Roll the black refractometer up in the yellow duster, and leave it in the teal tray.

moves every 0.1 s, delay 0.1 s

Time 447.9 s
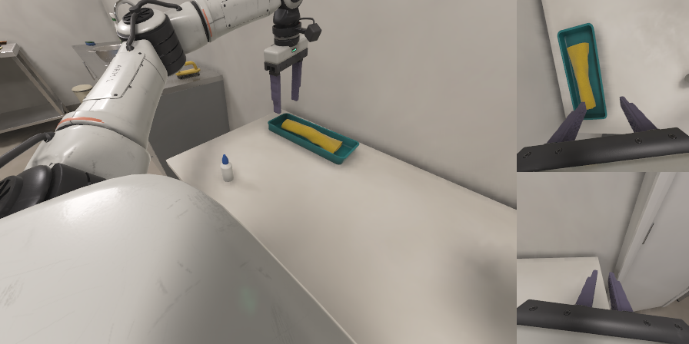C544 R628556264577550539545500411026e603498172 L524559392512598512429517431080e454512346

hold
hold
hold
hold
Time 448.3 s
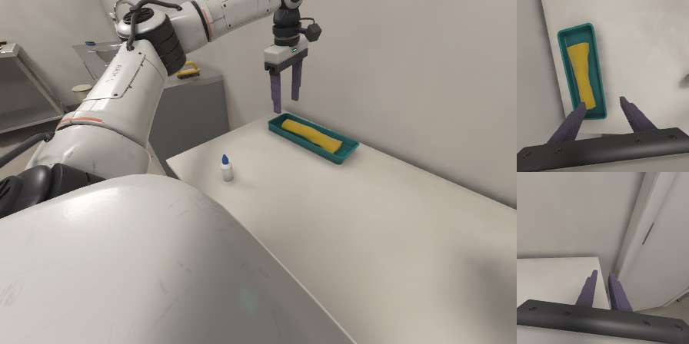C544 R628556264577550539545500411026e603498172 L524559392512598512429517431080e454512346

hold
hold
hold
hold
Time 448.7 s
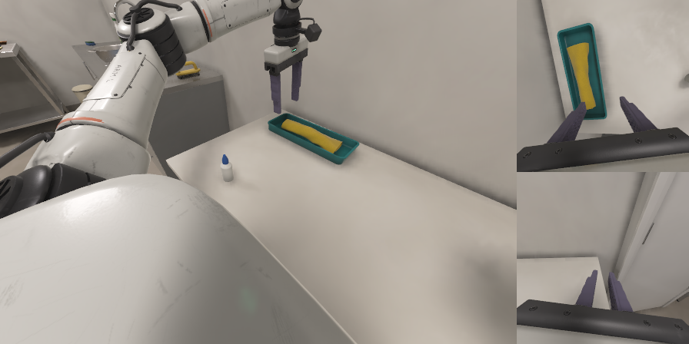C544 R628556264577550539545500411026e603498172 L524559392512598512429517431080e454512346

done
